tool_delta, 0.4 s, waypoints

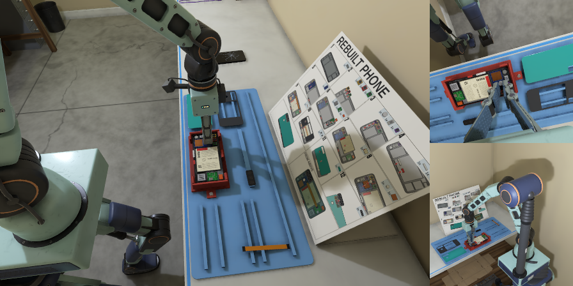R -38 534 462, 0 100 0, -11 0 99, 10. Camera 578, -2 78 63, 100 3 0

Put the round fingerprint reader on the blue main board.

R500500501500500500504
